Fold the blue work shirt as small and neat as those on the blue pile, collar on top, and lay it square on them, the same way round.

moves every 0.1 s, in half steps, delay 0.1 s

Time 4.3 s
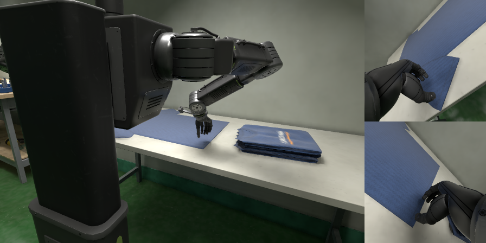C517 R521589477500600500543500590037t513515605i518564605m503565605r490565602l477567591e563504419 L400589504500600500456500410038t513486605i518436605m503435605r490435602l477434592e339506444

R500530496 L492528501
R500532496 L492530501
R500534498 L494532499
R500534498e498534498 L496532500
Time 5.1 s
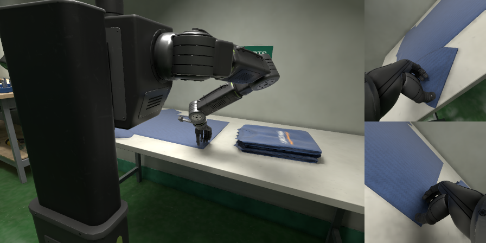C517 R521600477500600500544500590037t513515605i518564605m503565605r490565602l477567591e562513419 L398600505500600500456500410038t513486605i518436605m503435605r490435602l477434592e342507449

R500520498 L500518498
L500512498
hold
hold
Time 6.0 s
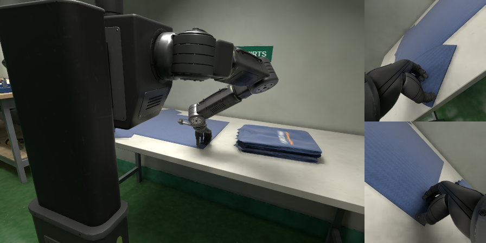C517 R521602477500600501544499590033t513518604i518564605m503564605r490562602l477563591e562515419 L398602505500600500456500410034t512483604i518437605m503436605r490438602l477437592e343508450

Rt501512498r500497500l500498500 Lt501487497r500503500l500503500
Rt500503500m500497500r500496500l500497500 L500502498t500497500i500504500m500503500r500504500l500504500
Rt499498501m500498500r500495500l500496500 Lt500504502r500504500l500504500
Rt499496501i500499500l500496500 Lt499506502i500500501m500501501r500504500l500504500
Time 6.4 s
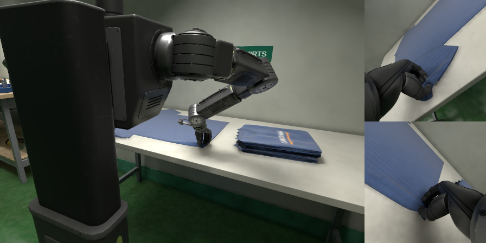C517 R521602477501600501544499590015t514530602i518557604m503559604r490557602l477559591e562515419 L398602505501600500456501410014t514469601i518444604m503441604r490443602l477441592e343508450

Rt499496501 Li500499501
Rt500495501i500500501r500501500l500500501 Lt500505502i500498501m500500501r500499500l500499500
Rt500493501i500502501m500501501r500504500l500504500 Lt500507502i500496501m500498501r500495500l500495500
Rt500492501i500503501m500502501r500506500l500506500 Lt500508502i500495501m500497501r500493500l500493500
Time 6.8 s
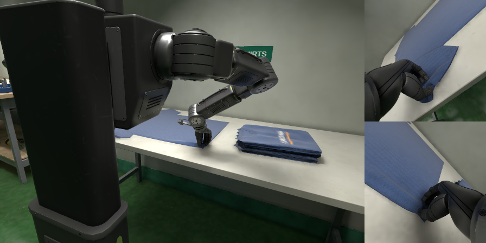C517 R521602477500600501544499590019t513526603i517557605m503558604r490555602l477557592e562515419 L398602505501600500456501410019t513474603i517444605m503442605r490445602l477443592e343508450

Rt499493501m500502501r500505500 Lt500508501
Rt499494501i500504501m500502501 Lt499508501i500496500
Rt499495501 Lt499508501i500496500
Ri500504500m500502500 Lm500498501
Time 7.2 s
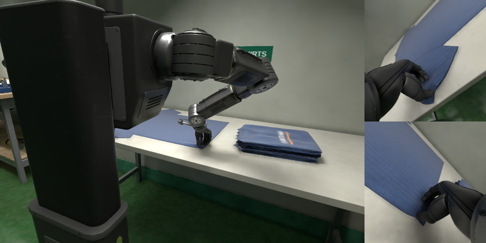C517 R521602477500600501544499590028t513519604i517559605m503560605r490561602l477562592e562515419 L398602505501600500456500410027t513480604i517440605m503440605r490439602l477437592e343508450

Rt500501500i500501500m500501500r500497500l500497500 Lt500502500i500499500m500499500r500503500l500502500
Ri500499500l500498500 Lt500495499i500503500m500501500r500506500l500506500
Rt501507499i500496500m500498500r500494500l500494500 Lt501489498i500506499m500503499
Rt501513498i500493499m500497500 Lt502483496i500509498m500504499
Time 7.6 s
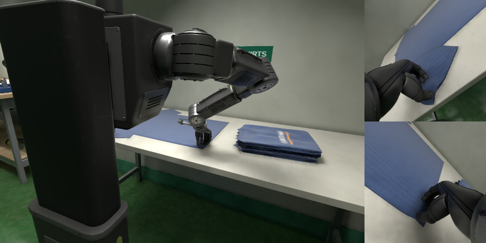C517 R521602477500600501544499590029t512518605i517560605m503560605r490558602l477560592e562515419 L398602505500600500456500410027t512479604i517440605m503440605r490443602l477441592e343508450

Rt501516496i500492498m500496499 Lt502485496i500508498m500504499
Rt501510498i500494499r500497500l500497500 Lt500494498i500504499m500502500r500502500l500502500
Rt500502500i500497500m500498500r500497500l500497500 Lt499502501i500500501r500503500l500503500
Rt500496502i500499501r500497500 Lt499505502i500499501m500500501
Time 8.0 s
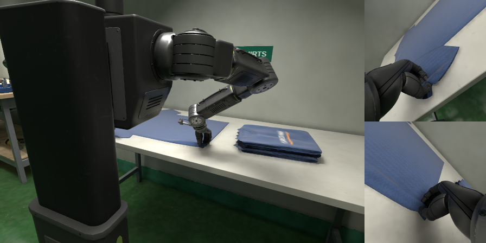C517 R521602477500600501544499590009t514533602i517553604m503556604r490553602l477555592e562515419 L398602505501600500456500410007t514465601i517447603m504445604r490446602l477444592e343508450

Rt499496501l500498500 Lt499505502i500498501
Rt499496501i500501500m500500501r500501500l500501500 Lt500505502r500499500l500499500
Rt499496501i500501500m500500501r500502500l500502500 Lt499507502i500499501m500500501r500497500l500497500
Rt500496501r500503500l500504500 Lt500502501m500499501r500501500l500501500
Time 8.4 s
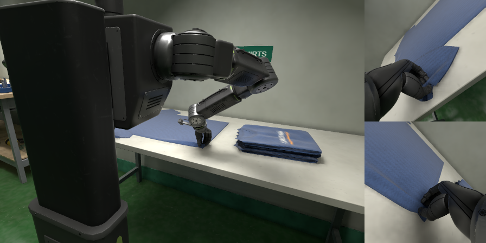C517 R521602477500600501544499590013t513528603i517553605m503555605r490552602l476554592e562515419 L398602505501600500456501410012t513470603i517446604m504445604r490447602l477445592e343508450

Rt500496501i500501501r500503500 Lt500496499i500501500m500501500
Rt500496501i500502501 Lt501493498i500503499r500503500l500503500
Rt500499501i500500501m500498501r500499500l500498500 Lt501492498m500502500
Rt500504499i500499500m500499500r500495500l500495500 Lt501489496i500506498m500503499
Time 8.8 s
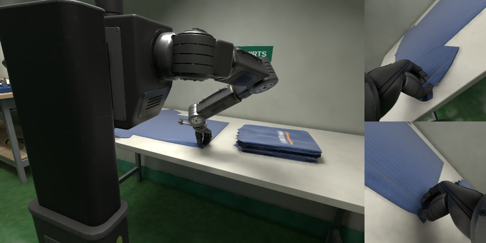C517 R521602477500600501544499590016t513525604i517553605m503555605r490555602l476557592e562515419 L398602505501600500456501410008t513467602i517448604m504446604r490448602l476447592e343508450

Rt501512496i500495498m500497499r500494500l501494500 Lt501489496i500507498m500503499r500501500
Rt501517494i500492497m500496498 Lt501492497l501501500
Rt501511496i500494498m500497499 Lt501494498i500505499m500502500r500501500
Rt500506498i500496499l500499500 Lt500496498i500504499r500501500l500502500
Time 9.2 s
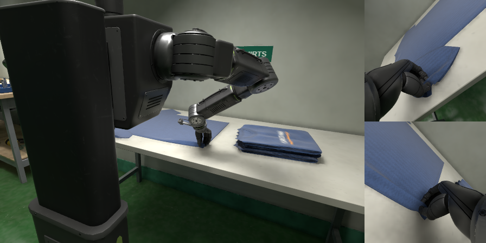C517 R521602477500600501544499590003t514535602i518550604m503552604r490549602l477551592e562515419 L398602505501600500456500410002t514463601i518449604m504448603r490450602l477448592e343508450

Rt501513494i500491497m500497499 Lt501487494i500509497m500504499r500501500
Rt503524487i499485494m500493497 Lt503477487i499515494m500507498r500501500
Rt503525486i499484494r500499500 Lt503477486i499516494
Rm500493498l500499500 Lt503477486m500507498r500501500l500501500
Rt504524486i499483493m501493498r500498500l500498500 Lt503477486i500517494r500502500
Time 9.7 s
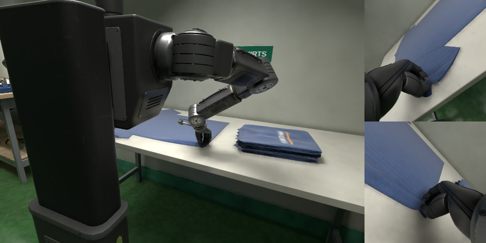C517 R521602477500600501544499590000t513538601i518550604m503550604r490549602l477550592e562515419 L398602505501600500456501410000t514461601i517449604m503450604r490451602l476450592e343508450

Rm501492497r500498500 Lt503476486i500518493m501507497l500502500
Rt504525485i500481492m501492497r500497500l500498500 Li499518493m501508497r500502500
R502504496 Lt503477486r500502500l500502500
Rm500492497
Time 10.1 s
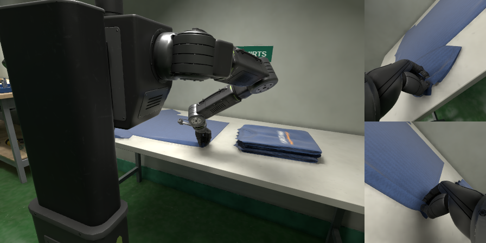C517 R521602477500600501544499590000t512538601i516550605m504549604r489546603l477547592e562515419 L398602505501600500456501410000t514459600i520449605m503451604r490453602l476452592e343508450

Rl500499500 Li497519492m500507497
Rm500492497
Lm501508497r500501500l501501500
Ri500481492 Lt503479487i491514494
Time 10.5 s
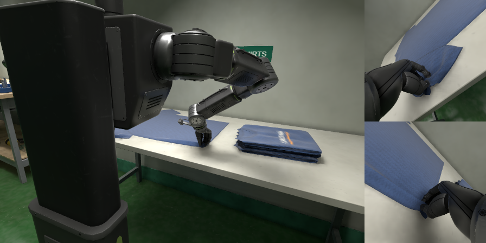C517 R521602477501600501544499590000t513538602i517550605m503549604r489546603l477547592e562515419 L398602505501600500456501410000t514457600i526453604m503451604r490454602l477453592e343508450

Lr500501500
Rt505526485 Li493516493l500501500
Rr500498499 Lt505480487i497519492m501510496r500501500
Rt505526484m501491496
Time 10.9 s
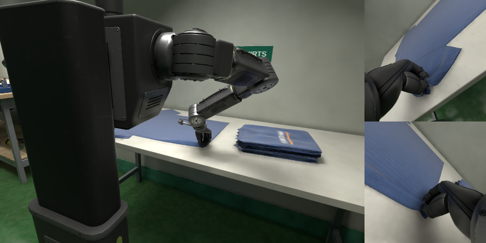C517 R521602477500600501544499590000t512538602i516550605m503549604r489546603l477547592e562515419 L398602505501600500456501410000t511455599i519450605m503450605r490455602l477454592e343508450

R500500496498500502500t505526484i500480492l500499500 L498498498l500501500
R499494494 L496494496i501521491
R497488492496500502500i499480491 L497488494
R497482492496500502500t504527484m500490496r500498500l500499500 L495482491r500501500
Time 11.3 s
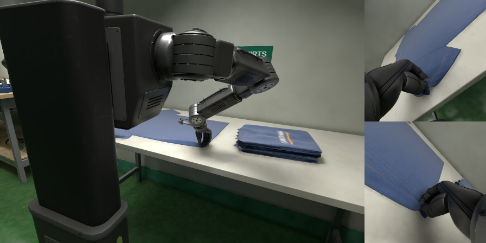C517 R521601477500600500544500590000t512538602i520547605m504549604r489545602l477546592e562515419 L398601505500600500456500410000t510455599i517449606m503449606r490456602l477455592e342508449

R497480488496500502500 L495480487
R495480485i499481491 L495480485m501512494
R496484483496500502500t507526484i500480491 L496482483
R493488485 L494486483
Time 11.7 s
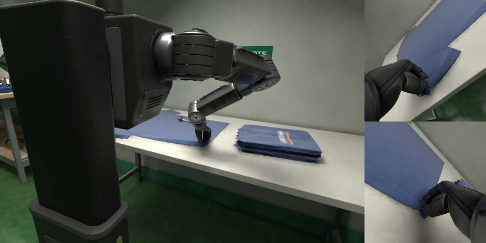C517 R520598475499600498544503590000t511540602i519549605m503550605r489544602l477545592e563513418 L397598503500600500456500410000t510455599i517449606m503449606r490457602l477455592e340507446

R494492483496500502500m500488495l500499500 L492490481
R492494479496500504500 L490492479
R490496477r500498500 L490492477
R490496475496500502500t506526483i496481491e502492500 L488492475
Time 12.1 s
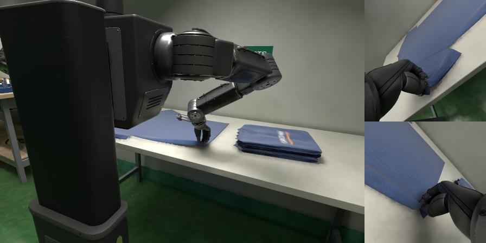C517 R519597472498600495544505590000t511540602i520547605m502549606r489543602l476544592e564512417 L396597500500600500456500410000t510455599i517449606m503449606r490457602l477455592e338507442

R489496473496500502500 L489492473
R487496471496500502500 L489492471
R485496468496500504500 L487492469
R487496467 L485494464e486490475
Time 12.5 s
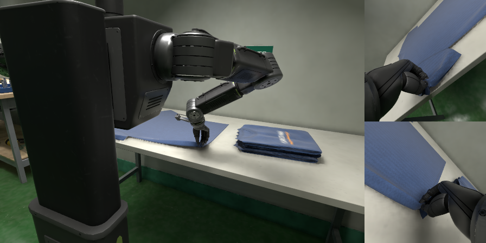C517 R517597468497600493544507590000t510539602i519547605m502549606r489543603l476544592e564511417 L394596496500600500456500410000t510455599i517449606m503449606r490457602l477455592e336506437

R485496464496500504500 L484494462
R486496462496500502500 L484494462
R484498462494500501500 L484494462
R482498460 L484496460
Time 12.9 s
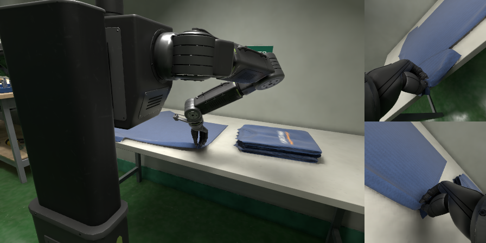C517 R514596462496599491544510589000t510539602i519547605m502549606r489543603l476544592e565512416 L391595490500600500456500410000t510455599i517449606m503449606r490457602l477455592e334504432

R482498460496500502500e500502500 L482498458
R482498458496500502500 L482496458
R482498458496500504500 L480496458
R482498458 L480496458
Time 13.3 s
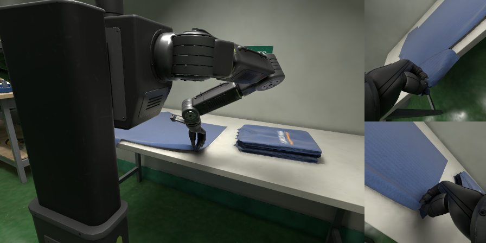C517 R511596456495599489544513589000t510539602i519547605m502549606r489543603l476544592e565512416 L388594484500600500456500410000t510455599i517449606m503449606r490457602l477455592e332503426

R482498460496500504500 L482498458
R482498460 L482498458
R482498462496500502500e496504504 L482498460
R484500462e495502506 L482498462
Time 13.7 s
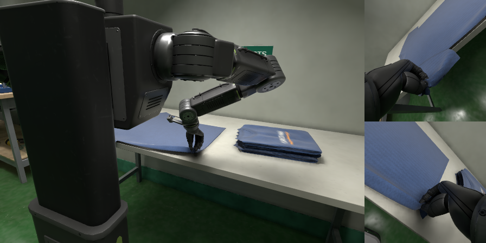C517 R508596449493599487544515589000t510539602i519547605m502549605r489543603l476544592e565514415 L385594477500600500456500410000t510455599i517449606m503449606r490457602l477455592e331501419

R483500464496500502500e495502506 L485498464
R485500466 L485498464
R487498467 L487498467
R489500471498500502500 L489498471
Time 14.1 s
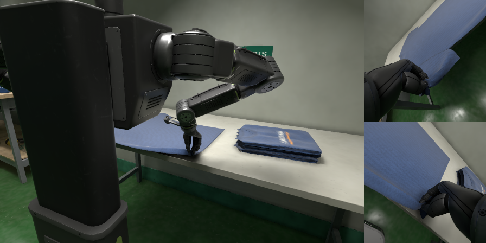C517 R505596444493599485543517589000t510539602i519547605m502549605r489543603l476544592e565515416 L382594472500600500456500410000t510455599i517449606m503449606r490457602l477455592e331500413

R492500479 L492498479
R495500487
hold
hold
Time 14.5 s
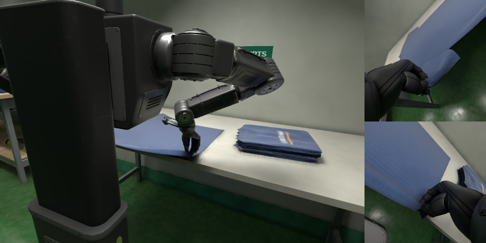C517 R504596442492598484543517588000t510539602i519547605m502549605r489543603l476544592e565516416 L381594469500600500456500410000t510455599i517449606m503449606r490457602l477455592e331499411

L500500498
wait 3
R502496498 L502488500
R502494500 L502478502
R502490500 L504468504498500502500
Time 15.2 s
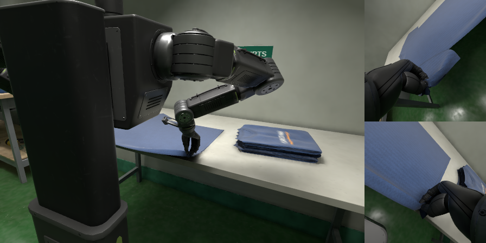C517 R504595442492598484543518588000t510539602i519547605m502549605r489543603l476544592e565515416 L381593470500600500456500410000t510455599i517449606m503449606r490457602l477455592e331498411

R504488502498500500500 L505464507
R504488502 L507460509
R504488504 L509458513
R504486504498500502500 L511456515
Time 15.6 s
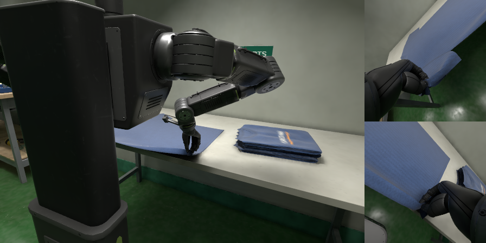C517 R504594442492598483543518588000t510539602i519547605m502549605r489542603l476544592e565514416 L382587472499600499456499410000t510455599i517449606m503449606r490457602l477455592e331493412

R504486504 L512454517498500500500
R505486507 L514452521498500502500
R507486509 L514452525
R507486511498500502500 L515452530498500502500
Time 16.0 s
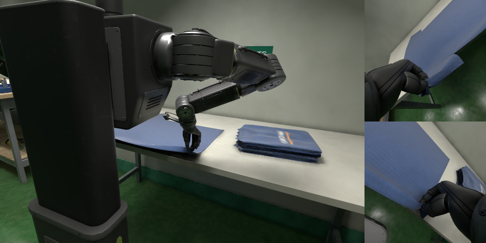C517 R505591444492598483543519588000t510539602i519547605m502549605r489542603l476544592e566512415 L384579475499600498456497410000t510455599i517449606m503449606r490457602l477455592e332488414

R507486511 L519452532
R509486513498500502500 L521452536
R511486513498500502500 L522452540498500502500
R511486515 L524454546
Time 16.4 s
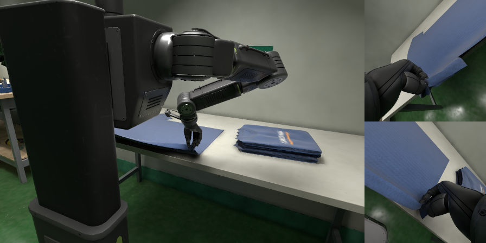C517 R506589446491598481543521588000t510539602i519547605m502549605r489542603l476544592e567510414 L387572481498600497456496410000t510455599i517449606m503449606r490457602l477455592e333485418

R510488517498500502500 L527456549
R512490519498500502500e500480502 L531460553498500500500
R512490521e500482502 L533462557
R514490523498500502500 L532466561498500500500
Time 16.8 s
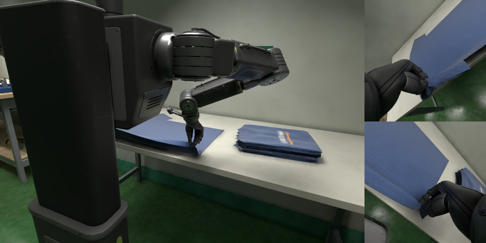C517 R508588449490597480543522588000t510539602i519547605m502549605r489542603l476544592e567507414 L391565490498600495456494410000t510455599i517449606m503449606r490457602l477455592e334487424

R514492523 L534470564498500502500
R516492524498500502500 L536476568
R516494526498500502500 L537480570
R516496526496500502500 L539486572500500502500
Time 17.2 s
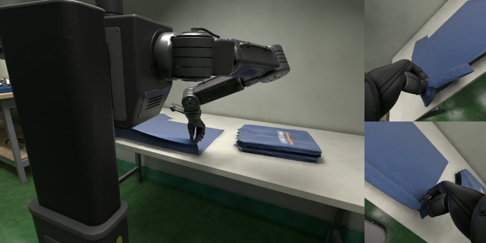C517 R510586454489597478543524587000t510539602i519547605m502549605r489542603l476544592e567505414 L396561501497600493456493410000t510455599i517449606m503449606r490457602l477455592e335494434

R516498526 L539490572498500502500
R516500526 L539496572
R516502526498500502500 L539502572498500502500
R516504526 L539508572
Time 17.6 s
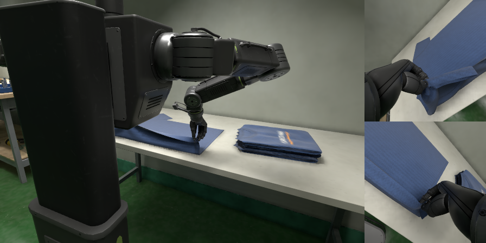C517 R512586458489597477542526587000t510539602i519547605m502549605r489542603l476544592e567505414 L403561513496600491456491410000t510455599i517449606m503449606r490457602l477455592e340504445

R516504526498500502500 L539514572498500502500
R516506526e493494509 L537520570
R514508525498500502500 L538524568500500502500
R514510523 L536528566500500502500e555538558
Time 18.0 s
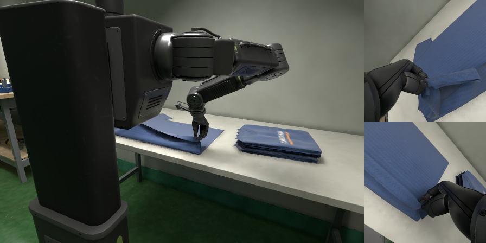C517 R515588463488596475542528586000t510539602i519547605m502549605r489542603l476544592e567504415 L408564525496599490456489411000t510455599i517449606m503449606r490457602l477455592e347513455

R514510521498500502500 L534532562500500502500
R514512519 L530536559500500502500
R512512519498500502500 L529540555500500502500
R510512517 L527544551500500502500
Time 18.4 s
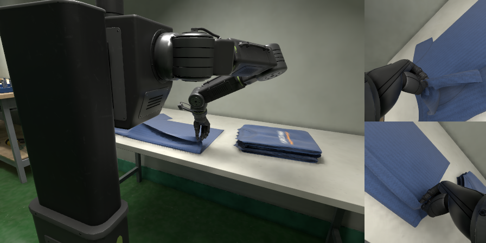C517 R517590467487596474542529586000t510539602i519547605m502549605r489542603l476544592e566505416 L414570536495599488456487411000t510455599i517449606m503449606r490457602l477455592e356518464

R510512517498500500500 L526546547500500502500t507479487
R509514515498500502500 L522546542500500502500
R509514513 L520548538
R507514511498500502500 L519548534500500502500
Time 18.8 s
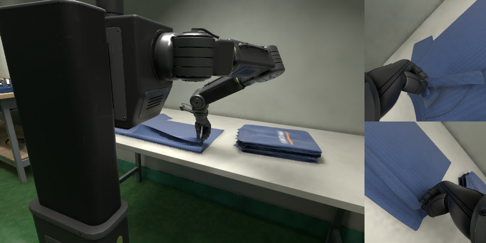C517 R518592469486595472542531585000t510539602i519547605m502549605r489542603l476544592e565506417 L417577543494599487456485411000t510455600i517449606m503449606r490457602l477455592e365523469

R507514509 L517548530
R507514509498500500500 L514546525500500502500
R505514507 L512546521m501513494
R506512505498500500500 L510544517500500502500
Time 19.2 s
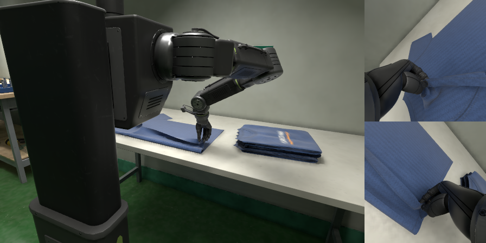C517 R519594471486595471542532585000t510539602i519547605m502549605r489542603l476544592e564508418 L420585548494599486456484411000t510455600i517449606m503449606r490457602l477455592e372527472

R504512504498500502500 L509544515
R504512504 L507540513
R502510502 L507538511500500502500
R502510502 L505536509
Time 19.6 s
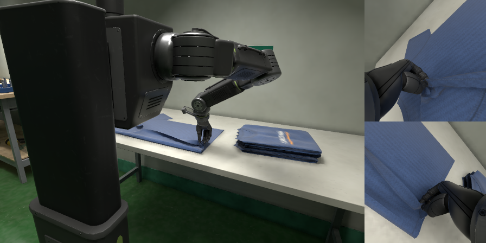C517 R519597472485594470541533585000t510539602i519547605m502549605r489542603l476544592e563509419 L421592551493599485456484412000t510455600i517449606m503449606r490457602l477455592e377530473

R502508500 L506532505
R502506500498500500500 L504522502
hold
L500502498
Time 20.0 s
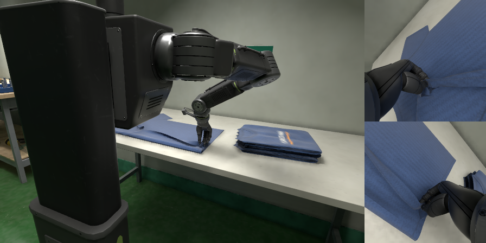C517 R520598473485594469541534584000t510539602i519547605m502549605r489542603l476544592e563510419 L422597552492599485456483412000t510455600i517449606m503449606r490457602l477455592e380532474

hold
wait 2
R500496496 L499488494
R499494494 L497478492
R499492494 L493470489
